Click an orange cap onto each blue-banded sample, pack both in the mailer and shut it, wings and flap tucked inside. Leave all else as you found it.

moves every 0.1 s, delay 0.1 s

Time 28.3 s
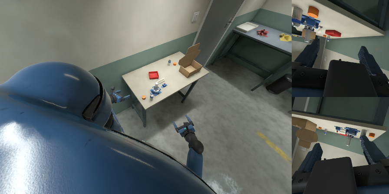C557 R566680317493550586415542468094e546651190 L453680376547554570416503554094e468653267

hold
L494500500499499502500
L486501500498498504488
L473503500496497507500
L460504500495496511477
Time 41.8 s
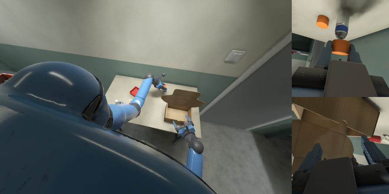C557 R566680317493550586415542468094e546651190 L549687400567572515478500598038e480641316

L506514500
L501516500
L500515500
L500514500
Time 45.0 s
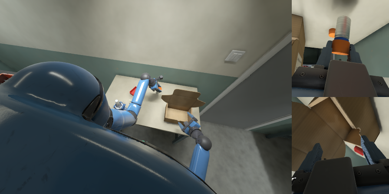C557 R575677318491559580452568445086e547652197 L532680386555582515497484599038e475647305

R531491503497469461500 L473497444511523521500
R531493504497468461492 L480495441511525521500
R531494505498467462500 L491493440511528521500
R531495506498466463493 L503492442513531520500
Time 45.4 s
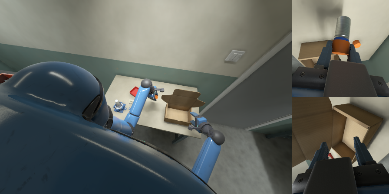C557 R589673320492567573526573436061e552654209 L522678361532594514538473589038e471652288

R531497508499466463500 L516492448515533518500
R531499509499465464496 L526493454516535516500
R531501510499465464500 L535495462518535515500
R532502511499465464500 L542497468519534514500
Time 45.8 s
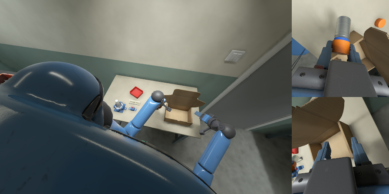C557 R603672324493573568586539467050e560653221 L530675340516595525582473550038e468653277

R532503512499464464500 L548501474518533513500
R532503513500464465500 L549505480518532513500
R530503513500467468500 L544508486516527513500
R526503511499471472500 L536508491513520512500
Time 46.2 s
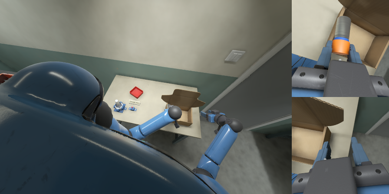C557 R617674329496575565597488520050e568650230 L551677329513588545599486498038e472653276

R519502508499478479500 L525507495509514508500
R512501505500486486500 L515504497505509505500
R505500502500493493500 L506501498
L501500499501501501500
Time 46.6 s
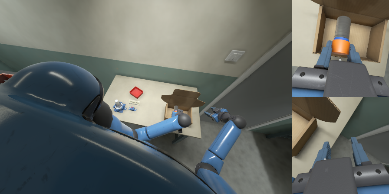C557 R624675333498577564581463546050e574648236 L561680327512584553598500479038e479652277

R499499499500500499500 L499499500501500500500
hold
R500500500
hold
L501502502498500500500
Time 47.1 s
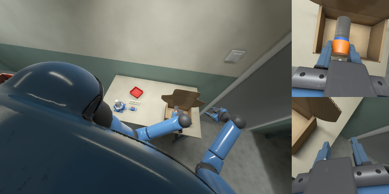C557 R624675333499577564580462547050e574648236 L561680327512584553598500478038e480652277

L501507505494500501500
L502514511488500503500
L504522516482500504500
L504527516482500504500
